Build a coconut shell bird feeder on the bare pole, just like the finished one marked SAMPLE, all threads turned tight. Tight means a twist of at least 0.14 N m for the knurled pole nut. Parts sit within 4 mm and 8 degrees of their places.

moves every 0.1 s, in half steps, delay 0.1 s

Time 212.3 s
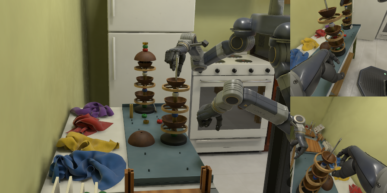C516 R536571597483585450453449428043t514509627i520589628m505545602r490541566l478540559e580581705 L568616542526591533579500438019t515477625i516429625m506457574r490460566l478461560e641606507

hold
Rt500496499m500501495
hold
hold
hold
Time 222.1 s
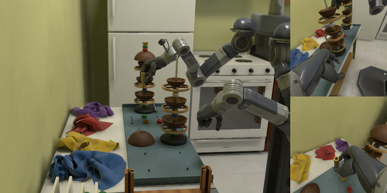C516 R501587620461582459427500569004t515533624i516560625m506545563r490542556l478541551e571595675 L568616542526591533579500438019t515477625i516429625m506457574r490460566l478461560e641606508

R527446464499462502500e481476505
R529446465499462502500
R529448465500462500500
R529448465500462500500
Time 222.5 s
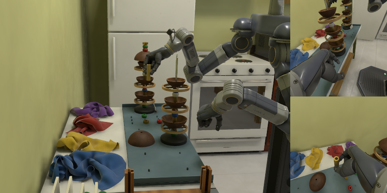C516 R507575612474582449411500545004t515533624i516560625m506545563r490542556l478541551e567590676 L568616542526591533579500438019t515477625i516429625m506457574r490460566l478461560e641606508

R529448465498462499500
R529448465498462499500
R530448467500462500500
R530450467500462500500
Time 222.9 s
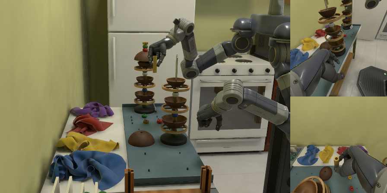C516 R514564604490582444402500518004t515533624i516560625m506545563r490542556l478541551e562583674 L568616542526591533579500438019t515477625i516429625m506457574r490460566l478461560e641606507

R530450467498464499500
R531452465498464499500e479464488
R531452465500462500500
R531452465500462500500
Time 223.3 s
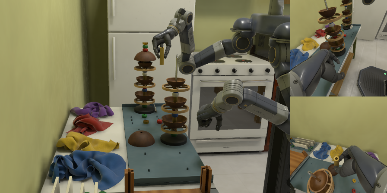C516 R520553596506582443400500490004t515533624i516560625m506545563r490542556l478541551e557576671 L568616542526591533579500438019t515477625i516429625m506457574r490460566l478461560e641606507

R531452465498462499500
R529456469497464501500
R526460472499470502500
R520472480500478500500
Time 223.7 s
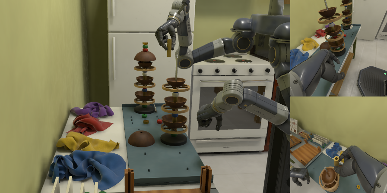C516 R527543588522582447407500463004t515533624i516560625m506545563r490542556l478541551e553568666 L568616542526591533579500438019t515477625i516429625m506457574r490460566l478461560e641606507

R511482490498486499500
R506490496
hold
R503500503500500500500
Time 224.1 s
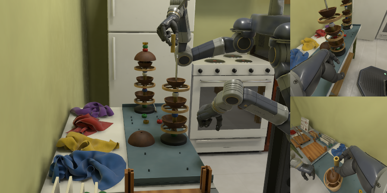C516 R530539585528582450412500452004t515533624i516560625m506545563r490542556l478541551e552564663 L568616542526591533579500438019t515477625i516429625m506457574r490460566l478461560e641606507

hold
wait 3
R509498495
R515498487
R519500482497500501500
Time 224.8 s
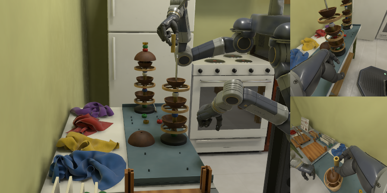C516 R530539585528582450412500452004t515533624i516560625m506545563r490542556l478541551e552564663 L568616542526591533579500438019t515477625i516429625m506457574r490460566l478461560e641606507

R521502483
R516502488
R509502495
R503506499
